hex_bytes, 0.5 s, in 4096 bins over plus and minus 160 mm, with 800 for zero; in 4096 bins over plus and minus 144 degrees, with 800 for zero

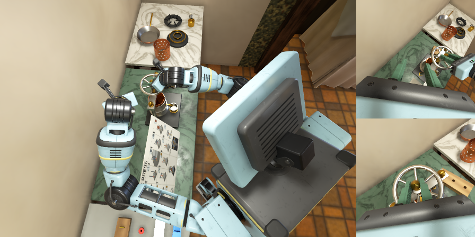R -138 706 489, -61 70 36, 50 0 86, 22. L -235 590 329, -27 74 61, 92 1 40, 46. Base. Camera 1801, 0 93 37, 100 0 0

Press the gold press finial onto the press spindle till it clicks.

7A080086C800800800FFF800800800800800800944800800800
